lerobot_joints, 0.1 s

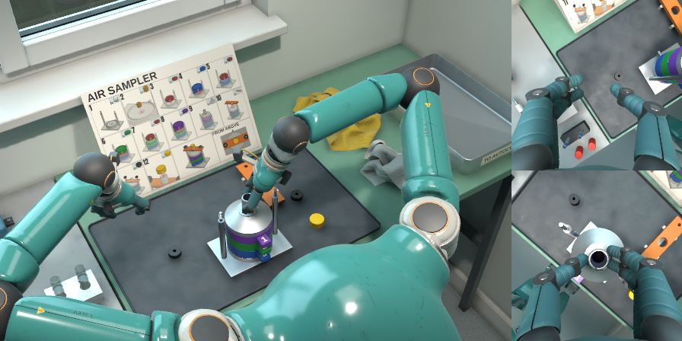R joints 118 66 -73 130 90 -73 139, 422 -53 170, 28 26 -92, 70 -71 2, 26, tips 0 -21 145, 12 22 147, -12 22 147. L joints 116 86 -76 117 -81 68 -66, 515 197 202, 35 -25 -90, -58 -81 0, 39, tips 0 28 146, 12 -27 147, -12 -27 147. Torso joints 414. Base. Camera -433 431 1222, 62 -36 -70, -52 -85 -1
{"right_j1.pos": 118.2, "right_j2.pos": 65.8, "right_j3.pos": -73.2, "right_j4.pos": 130.2, "right_j5.pos": 89.9, "right_j6.pos": -72.8, "right_j7.pos": 139.1, "right_grip.pos": 20, "right_thumb_x.pos": 0.0, "right_thumb_y.pos": -20.9, "right_thumb_z.pos": 145.4, "right_index_x.pos": 11.5, "right_index_y.pos": 22.3, "right_index_z.pos": 147.0, "right_middle_x.pos": -11.5, "right_middle_y.pos": 21.8, "right_middle_z.pos": 146.6, "left_j1.pos": 116.3, "left_j2.pos": 86.2, "left_j3.pos": -76.4, "left_j4.pos": 117.2, "left_j5.pos": -81.3, "left_j6.pos": 68.0, "left_j7.pos": -66.3, "left_grip.pos": 31, "left_thumb_x.pos": 0.0, "left_thumb_y.pos": 28.5, "left_thumb_z.pos": 145.5, "left_index_x.pos": 11.5, "left_index_y.pos": -27.2, "left_index_z.pos": 146.5, "left_middle_x.pos": -11.5, "left_middle_y.pos": -27.1, "left_middle_z.pos": 146.7, "t1.pos": 414.0, "forward.pos": 0.0, "left.pos": 0.0, "turn_left.pos": 0.0}

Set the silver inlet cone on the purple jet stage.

{"right_j1.pos": 119.8, "right_j2.pos": 66.2, "right_j3.pos": -71.8, "right_j4.pos": 129.1, "right_j5.pos": 92.7, "right_j6.pos": -74.2, "right_j7.pos": 138.1, "right_grip.pos": 26, "right_thumb_x.pos": 0.0, "right_thumb_y.pos": -25.1, "right_thumb_z.pos": 145.4, "right_index_x.pos": 11.5, "right_index_y.pos": 24.7, "right_index_z.pos": 147.0, "right_middle_x.pos": -11.5, "right_middle_y.pos": 24.2, "right_middle_z.pos": 146.6, "left_j1.pos": 116.3, "left_j2.pos": 86.2, "left_j3.pos": -76.4, "left_j4.pos": 117.3, "left_j5.pos": -81.3, "left_j6.pos": 68.0, "left_j7.pos": -66.3, "left_grip.pos": 30, "left_thumb_x.pos": 0.0, "left_thumb_y.pos": 28.4, "left_thumb_z.pos": 145.6, "left_index_x.pos": 11.5, "left_index_y.pos": -27.5, "left_index_z.pos": 146.8, "left_middle_x.pos": -11.5, "left_middle_y.pos": -27.5, "left_middle_z.pos": 146.8, "t1.pos": 414.0, "forward.pos": 0.0, "left.pos": 0.0, "turn_left.pos": 0.0}
